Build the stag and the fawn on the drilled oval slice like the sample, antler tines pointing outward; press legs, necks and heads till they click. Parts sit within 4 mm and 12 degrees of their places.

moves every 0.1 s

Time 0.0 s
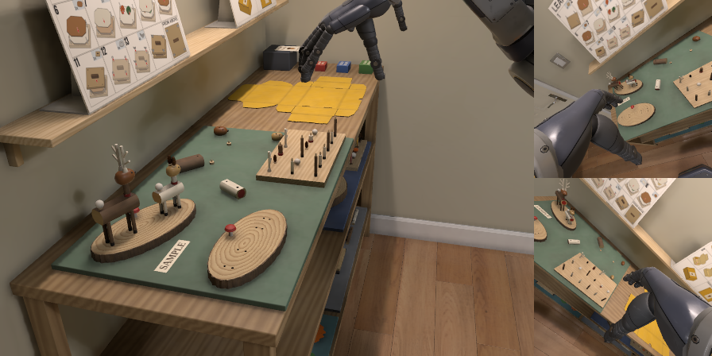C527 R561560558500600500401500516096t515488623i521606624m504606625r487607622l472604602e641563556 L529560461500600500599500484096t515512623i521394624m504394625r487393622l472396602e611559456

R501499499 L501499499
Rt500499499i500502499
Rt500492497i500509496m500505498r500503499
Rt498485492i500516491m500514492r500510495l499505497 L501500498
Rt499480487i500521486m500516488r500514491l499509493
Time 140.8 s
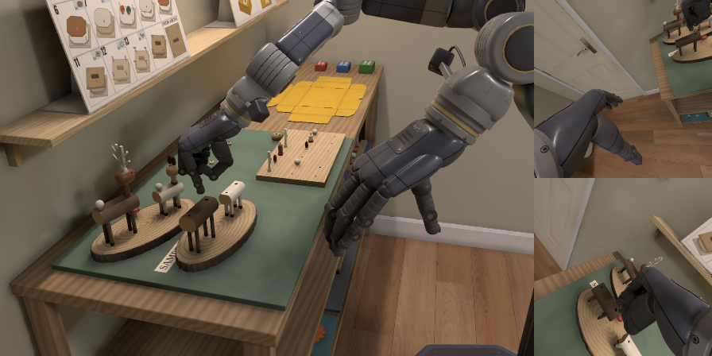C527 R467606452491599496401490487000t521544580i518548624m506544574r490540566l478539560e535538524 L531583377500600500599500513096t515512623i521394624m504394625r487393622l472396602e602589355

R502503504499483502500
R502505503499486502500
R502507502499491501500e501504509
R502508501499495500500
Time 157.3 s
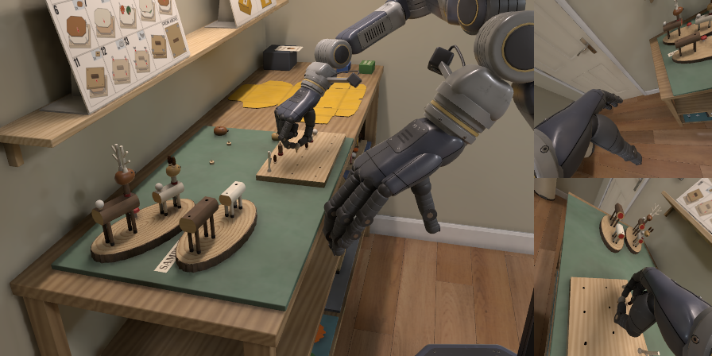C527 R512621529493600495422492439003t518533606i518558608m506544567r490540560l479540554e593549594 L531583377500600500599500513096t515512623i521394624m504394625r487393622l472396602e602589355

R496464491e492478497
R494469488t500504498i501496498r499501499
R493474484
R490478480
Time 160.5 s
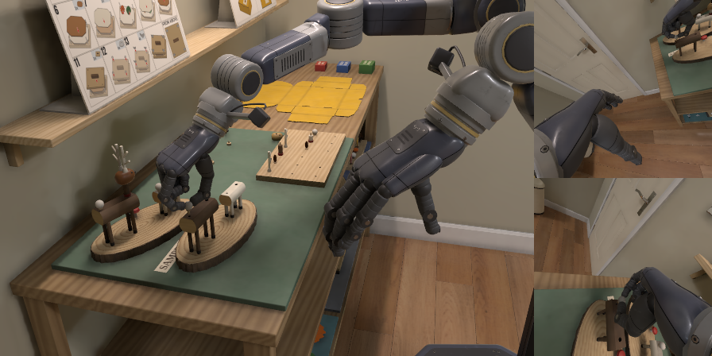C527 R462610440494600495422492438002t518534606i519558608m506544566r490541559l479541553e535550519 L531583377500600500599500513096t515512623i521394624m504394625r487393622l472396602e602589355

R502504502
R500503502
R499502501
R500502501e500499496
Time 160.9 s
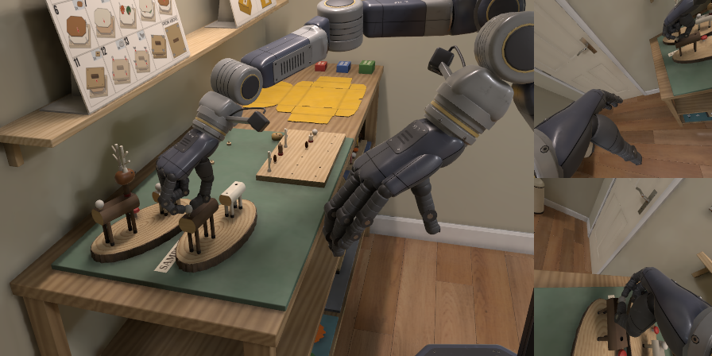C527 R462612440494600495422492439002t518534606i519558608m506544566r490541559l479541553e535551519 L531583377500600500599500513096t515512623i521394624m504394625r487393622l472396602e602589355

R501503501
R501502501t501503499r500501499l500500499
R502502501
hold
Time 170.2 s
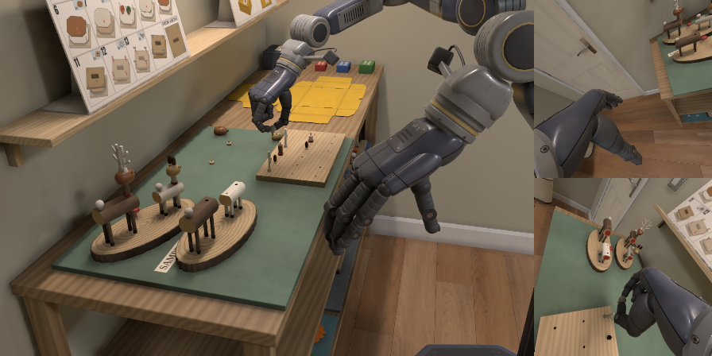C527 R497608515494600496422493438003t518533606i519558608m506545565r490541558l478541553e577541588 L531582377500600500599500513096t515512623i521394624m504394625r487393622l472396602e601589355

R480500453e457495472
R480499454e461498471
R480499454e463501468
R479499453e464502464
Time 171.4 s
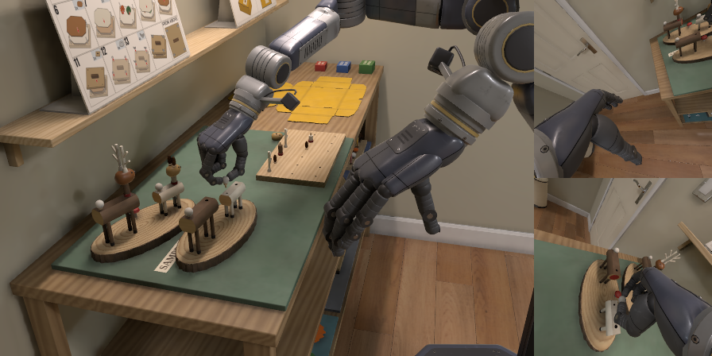C527 R475615470494600496422493438003t518533606i519558608m506545565r490541558l478541553e542546552 L531583377500600500599500513096t515512623i521394624m504394625r487393622l472396602e601589355

R502503501
hold
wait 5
R501499502
hold
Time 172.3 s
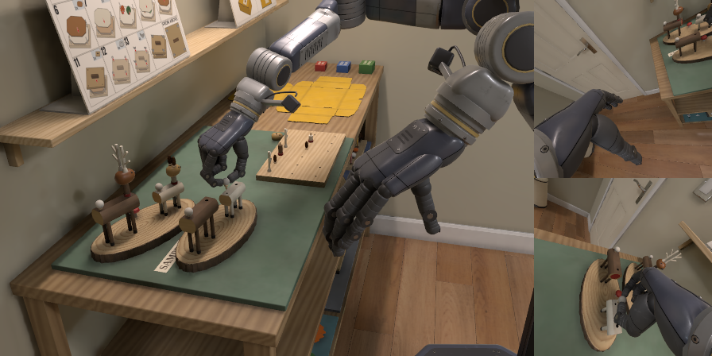C527 R475615470494600495422492438003t518533606i519558608m506545565r490541558l478541553e542546552 L531583377500600500599500513096t515512623i521394624m504394625r487393622l472396602e602589355

hold
hold
R503502500
R504504500
R502504500
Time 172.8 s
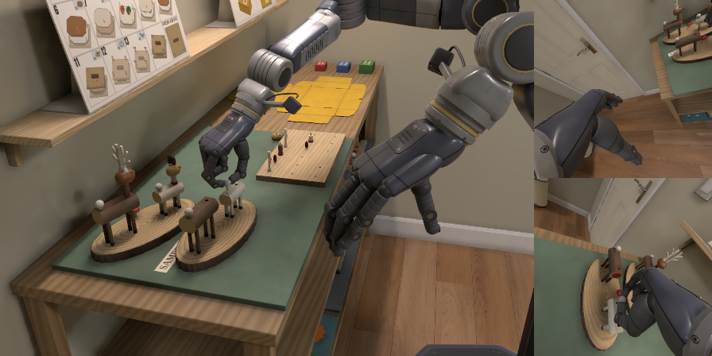C527 R476616470494600496422492438003t518533606i519558608m506545565r490541558l478541553e542547552 L531583377500600500599500513096t515512623i521394624m504394625r487393622l472396602e601589355

R500504501
R499503501
R499503501
R500503500
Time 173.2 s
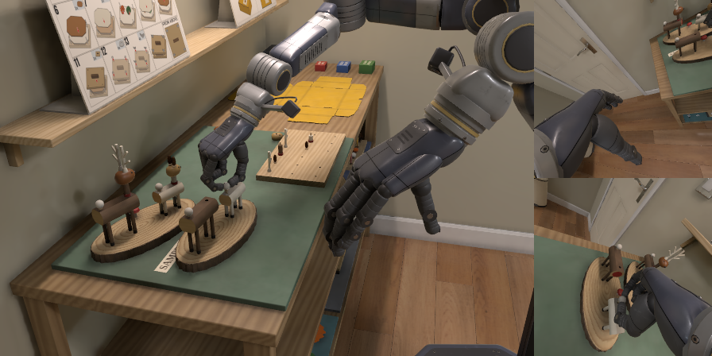C527 R475618470494600495422492438003t518533606i519558608m506545565r490541558l478541553e542548552 L531583377500600500599500513096t515512623i521394624m504394625r487393622l472396602e601589355

R502503501
hold
R501500501
hold
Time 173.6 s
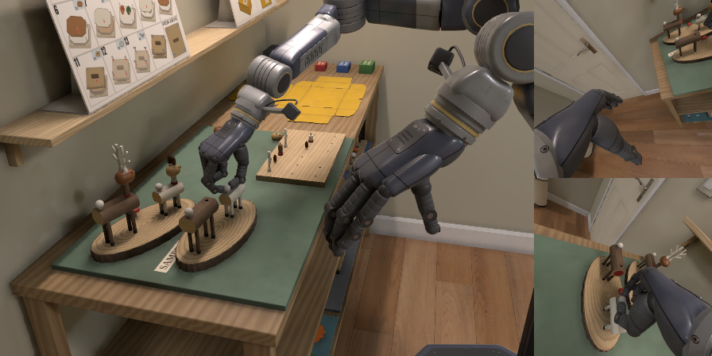C527 R475619470494600495422492438003t518533606i519558608m506545565r490541558l478541553e542549552 L531583377500600500599500513096t515512623i521394624m504394625r487393622l472396602e601589355

hold
Rt501502499i500497499
Rt500501500i500499500
Rt500499500i500501500
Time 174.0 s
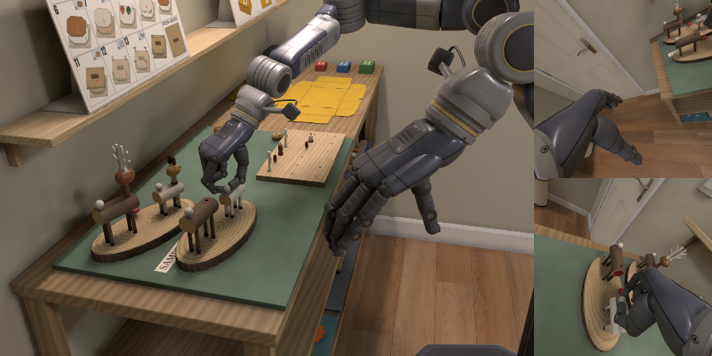C527 R475619470494600495422492438003t518533606i518559608m506545565r490541558l478541553e542549552 L531583377500600500599500513096t515512623i521394624m504394625r487393622l472396602e601589355

Rt500498500i500502499
Rt500496501i500503499
Rt500495501i500504500
Rt500498499i500505500m500499503r500500502l500500502
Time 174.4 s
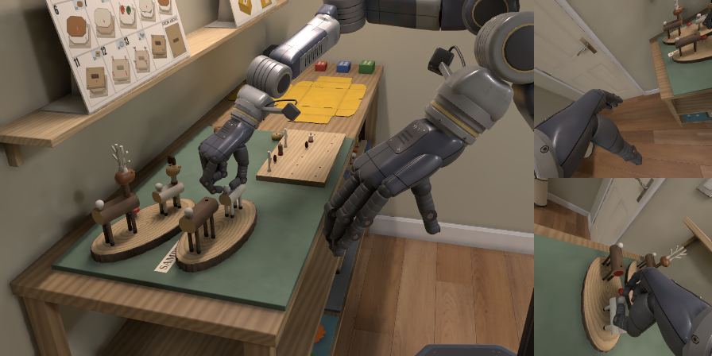C527 R475619470494600495422492438009t518529607i518562608m506545565r490541558l478541553e542549552 L531583377500600500599500513096t515512623i521394624m504394625r487393622l472396602e601589355

Ri499503500m500499505r500498503l500499504
Rt499501499m500499507r500498504
Rr500498503l500500503
Rm500500504r500500502l500500502
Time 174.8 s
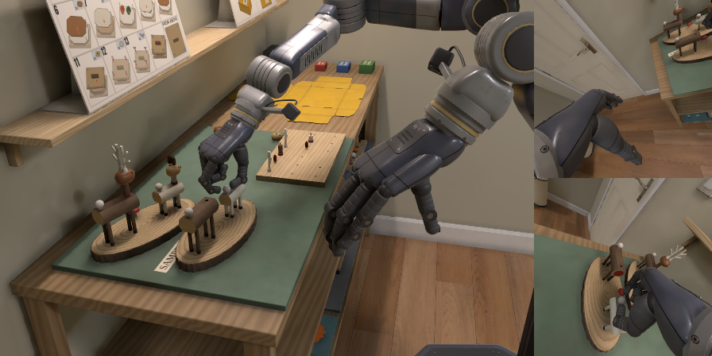C527 R475619470494600495422492438010t518529606i517565608m506543571r491539562l478540556e542549552 L531583377500600500599500513096t515512623i521394624m504394625r487393622l472396602e601589355

R501496501r500500502
R501491501
R501486501r500500502l500500501e499491499
R502484500r500501502l501499502
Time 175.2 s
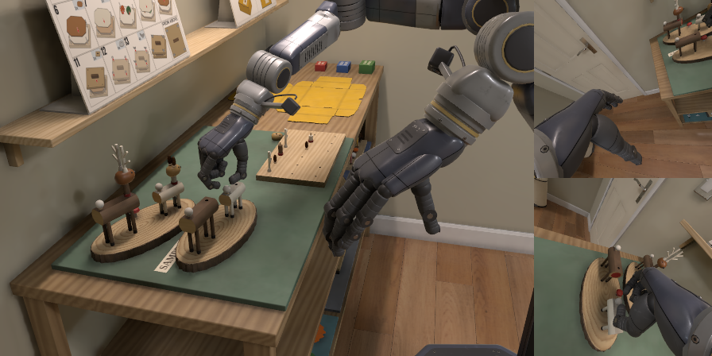C527 R475616470494600495422492439010t517529606i517565608m506543574r491539564l478540558e542546552 L531583377500600500599500513096t515512623i521394624m504394625r487393622l472396602e602589355

R502486500
R501489501
R501494501
hold
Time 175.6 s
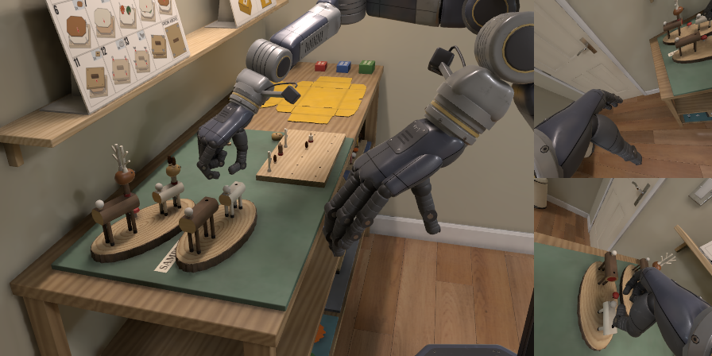C527 R475611470494600495422492439010t517529606i517565608m506543574r491540566l479539560e542544552 L531583377500600500599500513096t515512623i521394624m504394625r487393622l472396602e602589355

R501499501
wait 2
Rt501497505i500504506m500500505
Rt501487514i498516515m499504522
Rt501474518i502530517m498527543
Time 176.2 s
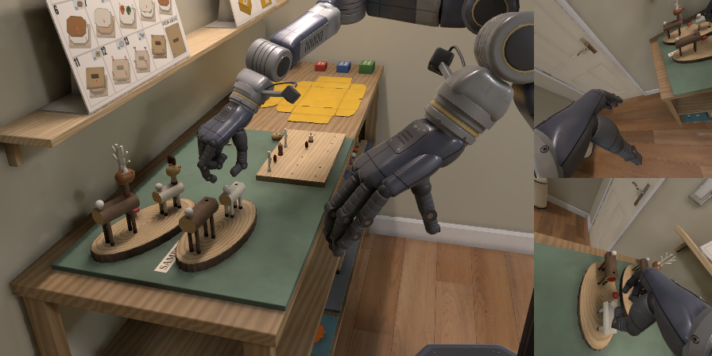C527 R475611470494600495422492438024t518521616i516576620m506544588r491540566l479539560e542544553 L531583377500600500599500513096t515512623i521394624m504394625r487393622l472396602e602589355

Rt499466512i505533509m499552544
Rt499472504i507523502m500556528
Rt497484499i505511499m502536508
Rt498494498m502518500
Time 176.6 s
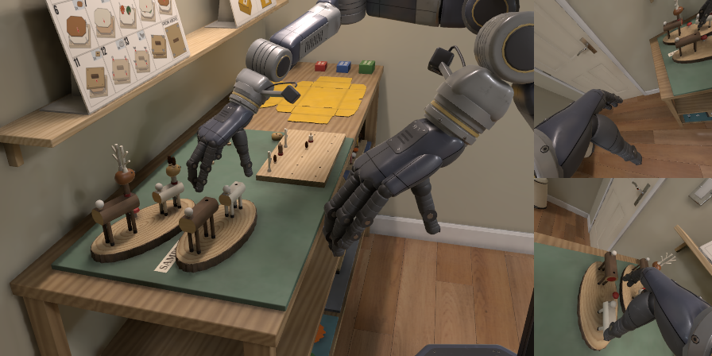C527 R475611470494600495422492438096t516489624i523605625m506601626r491540566l479539560e542544553 L531583377500600500599500513096t515512623i521394624m504394625r487393622l472396602e602589355

hold
hold
Rm500501500
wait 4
R501493501t500512502i500490501m500494500
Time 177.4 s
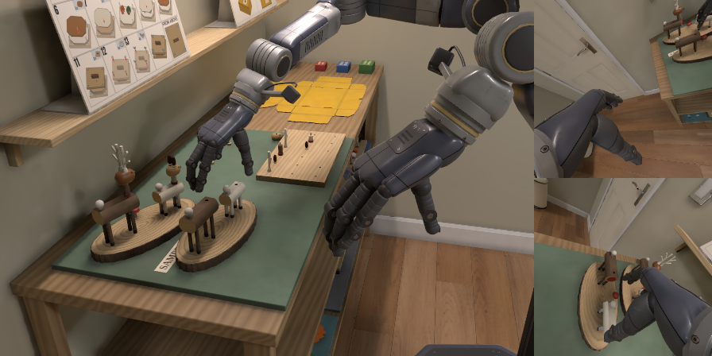C527 R475611470494600495422492438096t515488623i523606624m507607625r491540566l479539560e542544553 L531583377500600500599500513096t515512623i521394624m504394625r487393622l472396602e602589355

R502486502t500518502i500484501m500488500
R504482507i500486501m500488500
R506481514t500512500i500488500m500488500e506487511
R508486523t500511500i500488500m500488500
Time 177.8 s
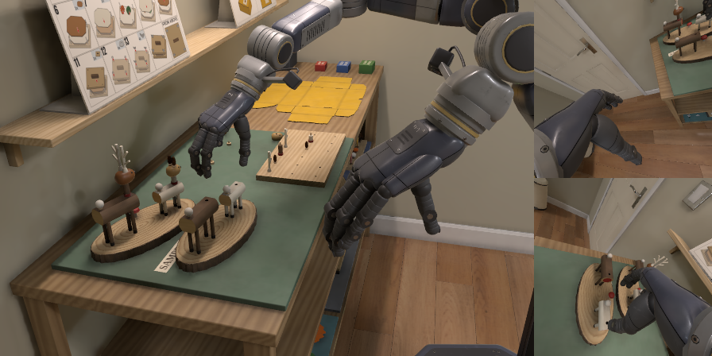C527 R476604473494600495422492438070t515506625i523589626m506593625r491540566l479539560e544540556 L531583377500600500599500513096t515512623i521394624m504394625r487393622l472396602e602589355

R511493530t500513500i500489500m500488500
R512498532t500513500i500488500m500488500
R512499533t500510500i500488500m500488500e517499525
R513500533t500509500i500488500m500488500e518500524
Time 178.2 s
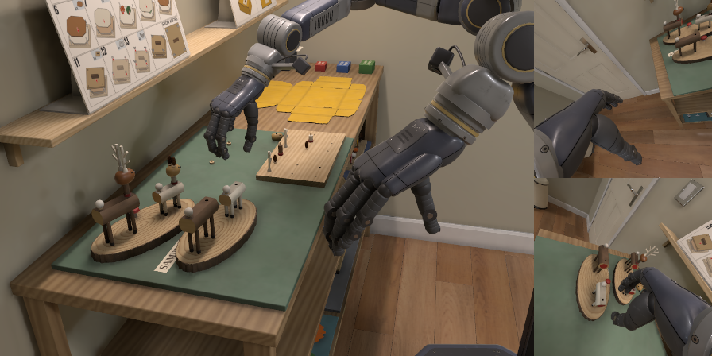C527 R481603487494600495422492438040t515521625i523573626m506578625r491540566l479539560e551539567 L531583377500600500599500513096t515512623i521394624m504394625r487393622l472396602e602589355

R512499532t500510500m500488500e519501523
R512499532t500504500i500494500m500489500e520502522
R512499532t500504500m500495500e521501521
R513500532t500502499m500500499e522502520
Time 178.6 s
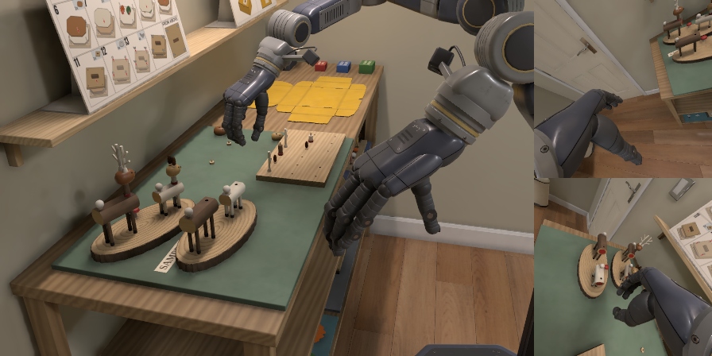C527 R487603501493600495422492439021t515528625i523564626m506565625r491540566l479539560e561539578 L531583377500600500599500513096t515512623i521394624m504394625r487393622l472396602e602589355

R512500532t500507498i500497499m500499499r499500499l500500498
R512500532t500502500i500498500m500498500r499500500l500500499
R512499532t500504499i500497499m500496500r500500498l500500499
R512500532t500504499m500496499r500500497l500500497e525506516
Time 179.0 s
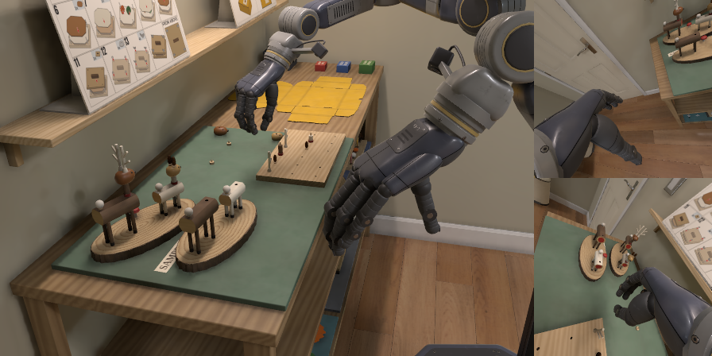C527 R492603515493600495422492439015t515532624i523562625m506563625r490540565l479539559e572541586 L531583377500600500599500513096t515512623i521394624m504394625r487393622l472396602e602589355

R512500532t500498500i500502500m500500501r500500501l500500501e525503514
R512499532m500501501
R512500532r500500502l500500502
R512502531
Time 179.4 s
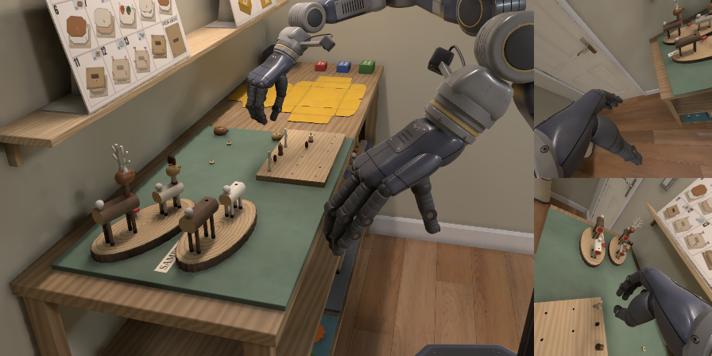C527 R497603529493600495422492439017t515531624i523563625m506563626r490540566l478539559e584544592 L531582377500600500599500513096t515512623i521394624m504394625r487393622l472396602e601589355

R512505529e523509508
R510510526e519508506
R509515523
R507520518
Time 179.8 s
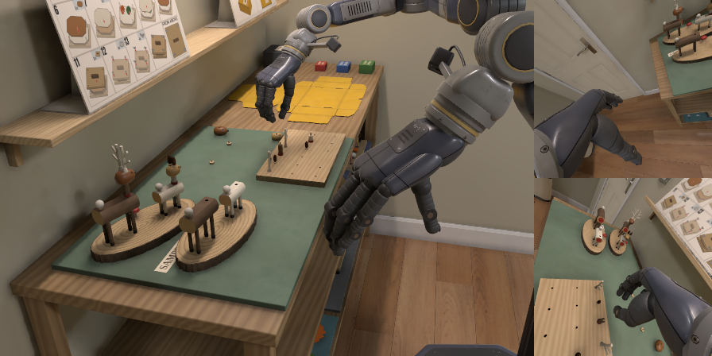C527 R501606540493600495422492438018t515530624i523563625m506563626r490540566l478539559e593549594 L531583377500600500599500513096t515512623i521394624m504394625r487393622l472396602e602589355

R506524514
R504528510
R503529506e501516498
R502528503e500513498
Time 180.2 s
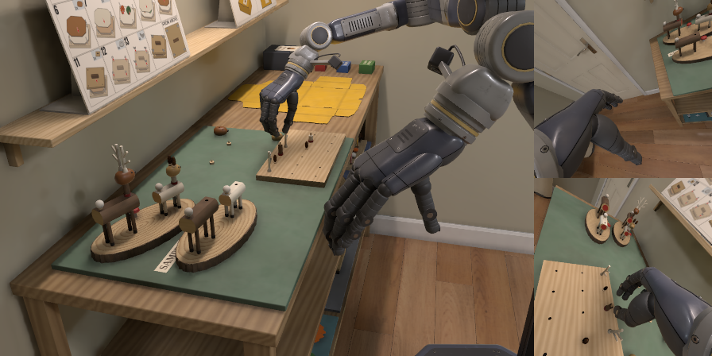C527 R503618545494600495422492438018t515530624i523563625m506563626r490540566l478539559e596557594 L531582377500600500599500513096t515512623i521394624m504394625r487393622l472396602e601589355

R501524501500500500500
R501517499
R501510499
R501505500
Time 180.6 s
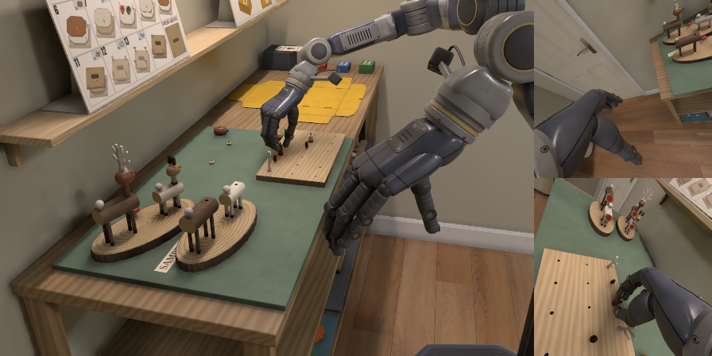C527 R504627546494600495422492438018t515530624i523563625m506563626r490540566l478539559e596562593 L531583377500600500599500513096t515512623i521394624m504394625r487393622l472396602e602589355

hold
hold
hold
Rt500504500i500496500m500494499
Rm500494499
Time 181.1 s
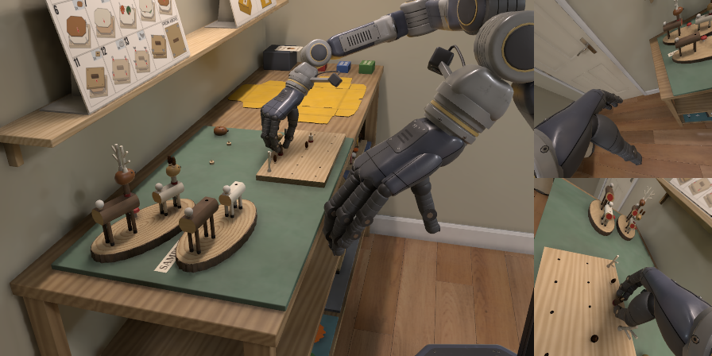C527 R504628546494600495422492438016t515531624i523563625m506562625r490540566l478539559e596562593 L531583377500600500599500513096t515512623i521394624m504394625r487393622l472396602e602589355

Ri500496500m500495500
Rt500503500i500495500m500496500
Rt500503500m500496500
Rt500503500i500495500m500495500
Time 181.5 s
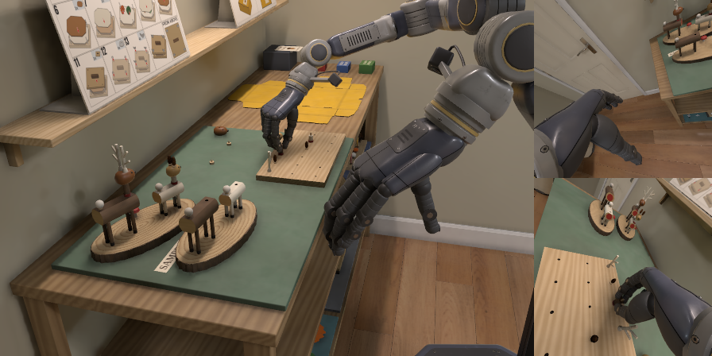C527 R504628546494600495422492438005t515535624i524557626m506555625r490540566l478539559e596562593 L531583377500600500599500513096t515512623i521394624m504394625r487393622l472396602e602589355

Rt500499500i500499500m500495500
Rt500503499i500498499m500500499
Rt500507498i499497499m500500499r500500497l501500497
Rt500507498i499498499m500501499
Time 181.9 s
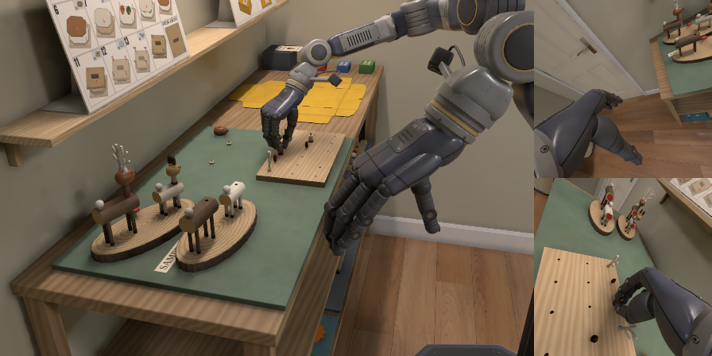C527 R504628546494600495422492438004t515536624i524556626m507554625r490540564l479539558e596562593 L531583377500600500599500513096t515512623i521394624m504394625r487393622l472396602e602589355

R501496500t501505499i499497499m500499500r500500497
R501490500t501503499m499498499r500500497l500500498
R501480499r500501498l500501498
R500469498t501504499r500501498e498480503
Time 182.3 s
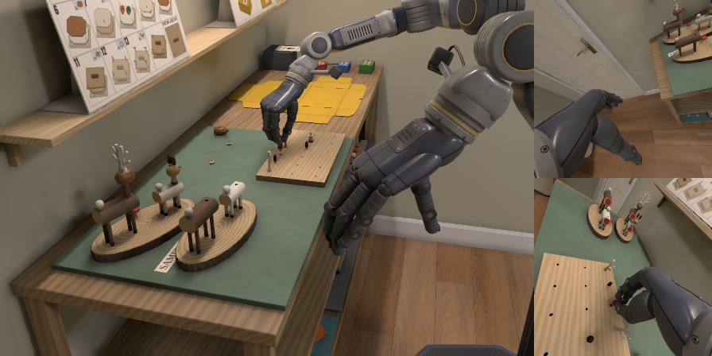C527 R504622546494600495422492438003t515536624i523556625m506553625r490540561l479540555e596560594 L531582377500600500599500513096t515512623i521394624m504394625r487393622l472396602e602589355

R499462496e497476503
R499460493e497478502
R498463491e493479500
R497468488e491480499
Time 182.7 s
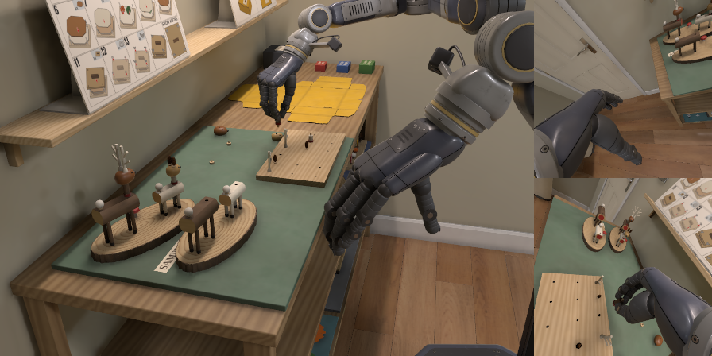C527 R502605542494600495422492438003t515537624i523556625m506553624r490541560l479540555e595549595 L531583377500600500599500513096t515512623i521394624m504394625r487393622l472396602e602589355

R496474485e489484498
R495479482e486485496
R493484479e483488495
R492489475e480489493
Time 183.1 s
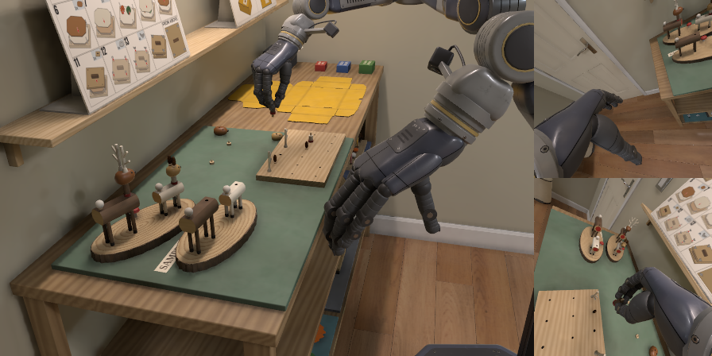C527 R499597534494600495422492438003t515537624i523556625m506553624r490541560l479540555e589543593 L531582377500600500599500513096t515512623i521394624m504394625r487393622l472396602e602589356

R490494469e475488490
R487497462e470489487
R485498456e464491482
R484499453e462491478
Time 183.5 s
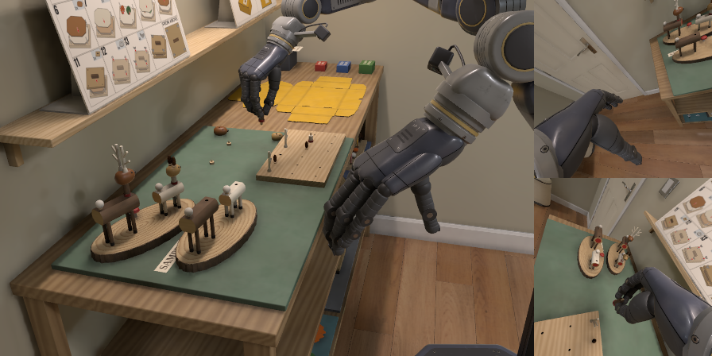C527 R492596516494600495422493438003t515537624i523556625m506553624r490541560l479540555e576538588 L531582377500600500599500513096t515512623i521394624m504394625r487393622l472396602e602589355

R484500452e462491474
R484499452e463493471
R484500452e465496469
R484499452e466496465
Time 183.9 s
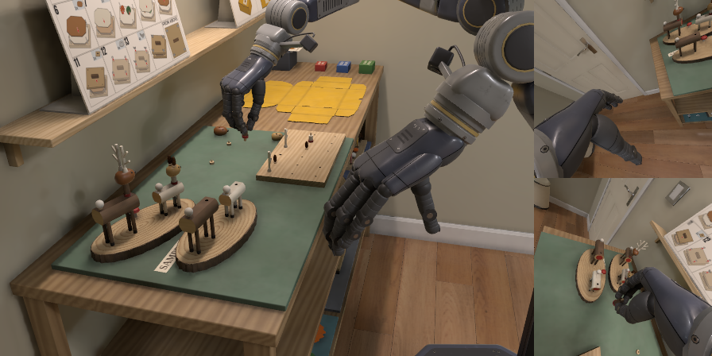C527 R485596498494600495422493438003t515537624i523556625m506553624r490541560l479540555e559534575 L531582377500600500599500513096t515512623i521394624m504394625r487393622l472396602e602589355

R484499452e469497463
R484499453t501505499i499495499r500501499l500500499e471501461
R485499453e474504460
R484500453t501506498i499495498r500501498l500501498e477505458
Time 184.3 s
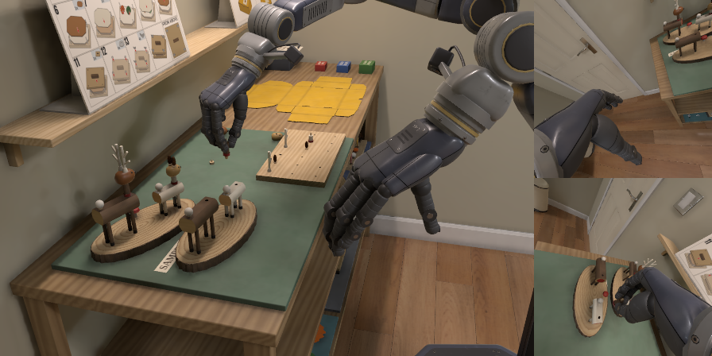C527 R476596473494600495422493438003t515537624i523556626m506553624r490541560l478540554e546534558 L531583377500600500599500513096t515512623i521394624m504394625r487393622l472396602e602589355

R485500454i499495498e479505455
R486501457e484506458
R489506466
R493513478r499501499
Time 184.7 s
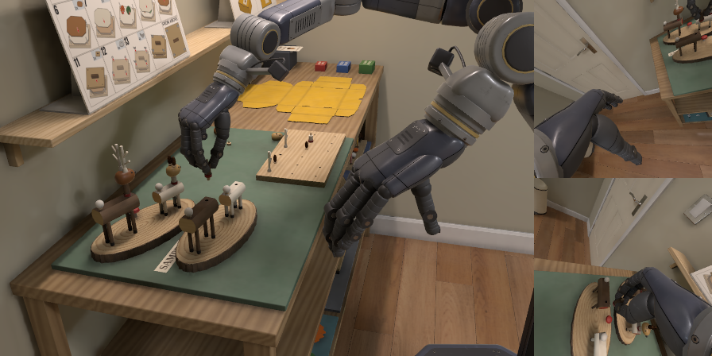C527 R470598456495600495422493438002t514537624i523556625m506553624r490542558l478541553e538537540 L531583377500600500599500513096t515512623i521394624m504394625r487393622l472396602e602589355

R497514489
R499512497t502504499m501499500
R500508501r500500501l500500501
hold
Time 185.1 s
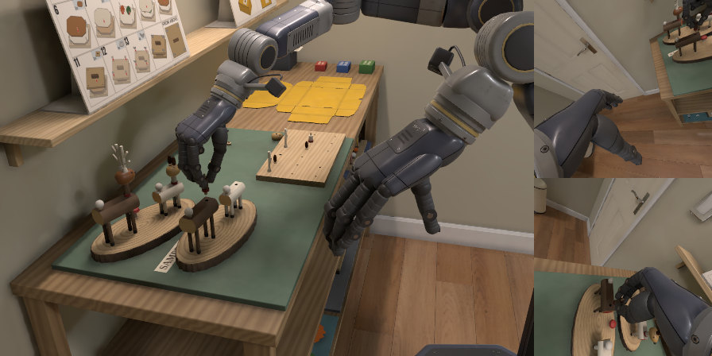C527 R469603454494600495422492438003t515537624i523556625m506553625r490542558l478541553e537541537 L531583377500600500599500513096t515512623i521394624m504394625r487393622l472396602e602589355

R502500501l501499501
hold
hold
hold
R502502501
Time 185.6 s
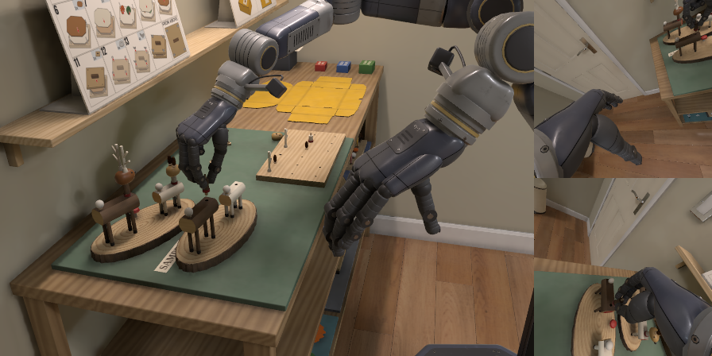C527 R469603454494600495422492438003t515537624i523556625m507553625r490542559l479540554e537541537 L531583377500600500599500513096t515512623i521394624m504394625r487393622l472396602e602589355

R502505501t501505499
R501506501
R500504501
R499503501
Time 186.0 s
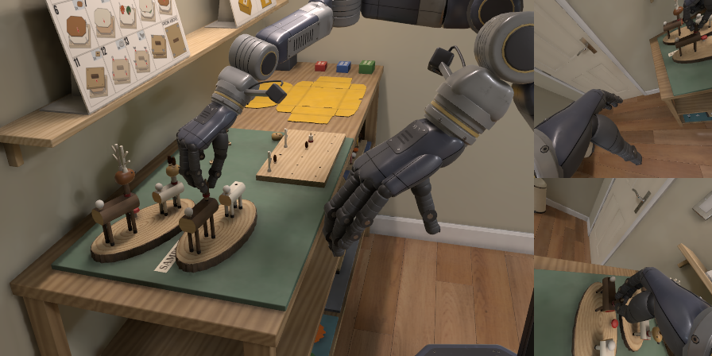C527 R469606454494600495422492438003t515536624i523556625m507553625r490542559l479540554e537542537 L531583377500600500599500513096t515512623i521394624m504394625r487393622l472396602e602589355

R499503501
R501503500t502506498
R502504501t502507498r500500499l500501499
R502504501
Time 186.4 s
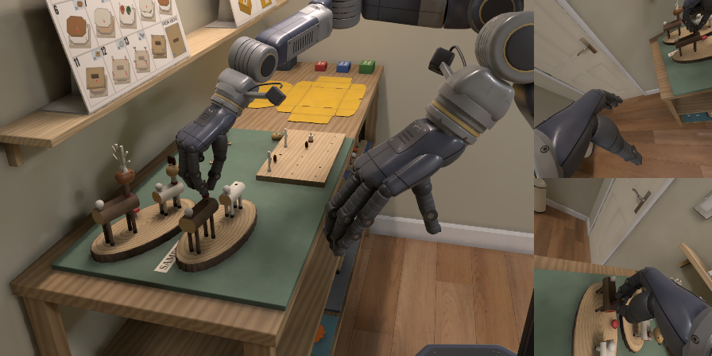C527 R469607454494600495422492438003t516537624i523556625m507553625r490542558l478541553e537543536 L531583377500600500599500513096t515512623i521394624m504394625r487393622l472396602e602589355

Ri499495498
hold
hold
R501496501e501495500
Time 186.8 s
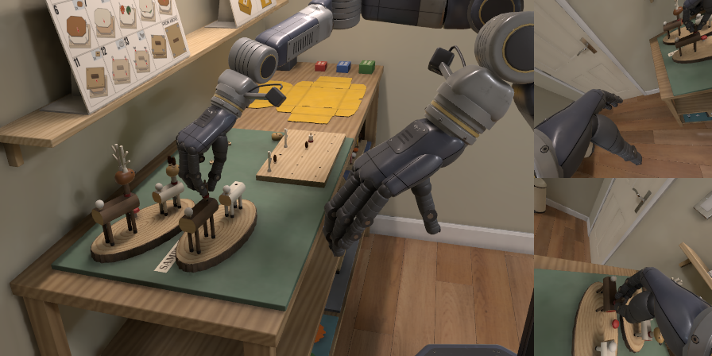C527 R469607454494600495422492438003t516537624i523556625m507553625r490542558l478541553e537543536 L531583377500600500599500513096t515512623i521394624m504394625r487393622l472396602e602589355

R501493501
R501493501
R502496501
hold
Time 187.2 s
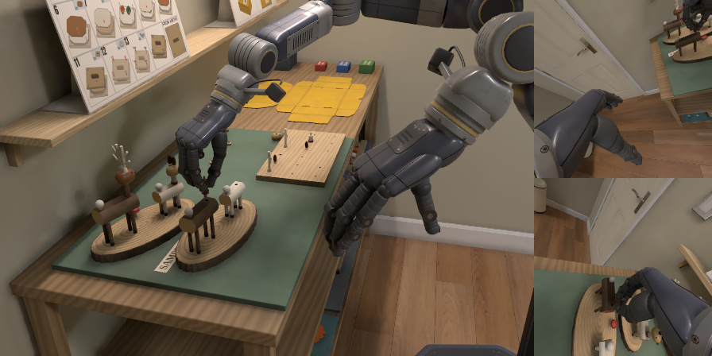C527 R469605454494600495422492438003t516537624i523556625m507553625r490542558l478541553e537541536 L531583377500600500599500513096t515512623i521394624m504394625r487393622l472396602e602589355

hold
hold
R501501501
R501503501
R501504501
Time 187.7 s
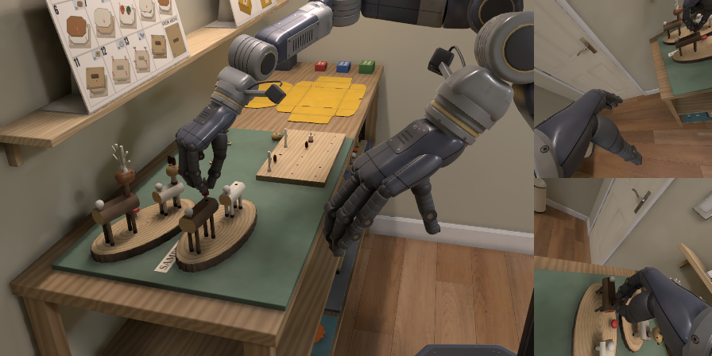C527 R469606454494600495422492438003t516537624i523556625m507553625r490542558l478541553e537542536 L531583377500600500599500513096t515512623i521394624m504394625r487393622l472396602e602589355

R501503501
R501502501
R501502501
R501502501
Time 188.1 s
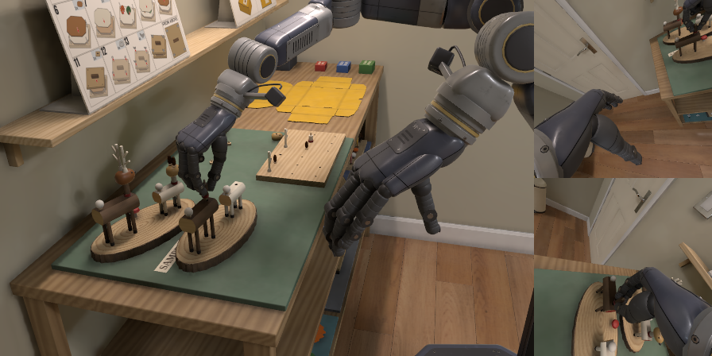C527 R468607454494600495422492438003t516537624i523556625m507553625r490542558l478541553e537543536 L531583377500600500599500513096t515512623i521394624m504394625r487393622l472396602e602589355

R501502501
hold
R501502501
hold
